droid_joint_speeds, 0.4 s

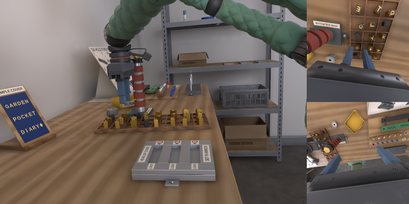R joints 129 42 -105 92 -62 100 -131, 766 -233 329, 0 0 -100, 0 -100 0, 110. L joints 116 27 -113 96 113 -78 53, 795 36 80, -1 0 -100, 16 99 0, 29. Torso joints 481. Camera 610 861 234, 11 -97 -20, -99 -10 -7

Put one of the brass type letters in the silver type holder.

[0.00, 0.00, 0.00, 0.00, 0.00, 0.00, 0.00, 0.00, -0.05, 0.00, 0.00, 0.01, -0.06, 0.04, -0.10, 0.74, 0.001]
